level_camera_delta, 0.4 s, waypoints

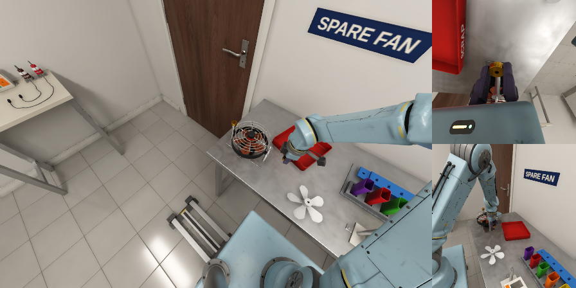R 284 555 296, -1 100 0, -35 0 -94, 23. Camera 661, 0 83 56, 100 0 0

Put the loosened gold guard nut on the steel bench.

R502548499499592499477
